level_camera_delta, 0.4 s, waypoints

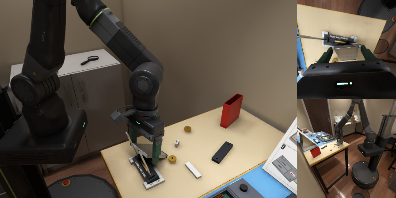R -31 453 473, -8 99 -7, -66 0 75, 91. Base. Camera 504, -2 51 86, 100 4 0

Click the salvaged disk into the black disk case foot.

R499500500500500500460 B500500500
